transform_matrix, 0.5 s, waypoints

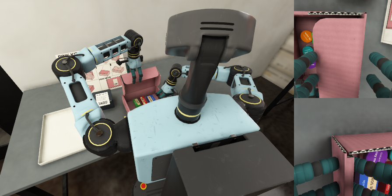R 442 -86 40, -6 27 -96, -18 94 28, 6, tips 19 -11 109, 19 11 108, -19 11 108, -19 -11 108. L 508 84 219, 13 3 -99, 97 19 13, 71, tips 19 44 131, 19 -44 131, -19 -45 131, -19 44 131. Base. Camera -160 160 701, 69 -16 -70, -22 -97 0
right matrix: -0.982 -0.183 -0.056 0.442 -0.191 0.944 0.270 -0.086 0.003 0.276 -0.961 0.040; gripper: 0.006; thumb: 0.019 -0.011 0.109; index: 0.019 0.011 0.108; middle: -0.019 0.011 0.108; ring: -0.019 -0.011 0.108
left matrix: -0.189 0.973 0.132 0.508 0.982 0.187 0.028 0.084 0.002 0.135 -0.991 0.219; gripper: 0.071; thumb: 0.019 0.044 0.131; index: 0.019 -0.044 0.131; middle: -0.019 -0.045 0.131; ring: -0.019 0.044 0.131
base: 0.000 0.000 0.000

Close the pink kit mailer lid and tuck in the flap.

right matrix: -0.982 -0.181 -0.056 0.442 -0.189 0.943 0.273 -0.086 0.003 0.278 -0.960 0.042; gripper: 0.008; thumb: 0.019 -0.013 0.109; index: 0.019 0.014 0.108; middle: -0.019 0.013 0.109; ring: -0.019 -0.013 0.108
left matrix: -0.187 0.973 0.136 0.499 0.982 0.185 0.028 0.082 0.002 0.139 -0.990 0.213; gripper: 0.046; thumb: 0.019 0.030 0.131; index: 0.019 -0.031 0.131; middle: -0.019 -0.030 0.131; ring: -0.019 0.031 0.131
base: 0.000 0.000 -0.001
